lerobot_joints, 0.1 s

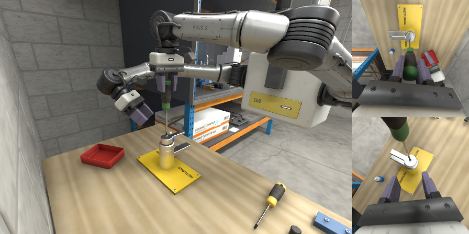R joints 97 31 -103 61 -37 98 75, 588 -184 209, -50 50 -71, 70 71 0, 52. L joints 111 -5 -93 62 111 -95 -24, 533 -123 324, 0 -2 -100, 100 -4 0, 28. Torso joints 324. Base. Camera 804 343 426, -52 -78 -36, -84 55 2
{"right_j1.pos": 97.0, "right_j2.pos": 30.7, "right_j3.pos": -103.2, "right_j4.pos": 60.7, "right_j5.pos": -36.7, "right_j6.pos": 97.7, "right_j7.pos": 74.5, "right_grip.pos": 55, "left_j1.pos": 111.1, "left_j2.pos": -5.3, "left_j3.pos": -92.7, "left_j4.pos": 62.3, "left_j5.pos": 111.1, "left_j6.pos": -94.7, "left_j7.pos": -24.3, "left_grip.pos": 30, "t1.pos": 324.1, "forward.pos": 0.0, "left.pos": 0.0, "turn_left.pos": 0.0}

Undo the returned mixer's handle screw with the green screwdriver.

{"right_j1.pos": 97.0, "right_j2.pos": 30.8, "right_j3.pos": -103.2, "right_j4.pos": 60.8, "right_j5.pos": -36.7, "right_j6.pos": 97.7, "right_j7.pos": 74.6, "right_grip.pos": 55, "left_j1.pos": 112.2, "left_j2.pos": -5.0, "left_j3.pos": -94.8, "left_j4.pos": 63.7, "left_j5.pos": 112.4, "left_j6.pos": -92.6, "left_j7.pos": -4.4, "left_grip.pos": 0, "t1.pos": 323.7, "forward.pos": -0.1, "left.pos": 0.1, "turn_left.pos": 0.0}
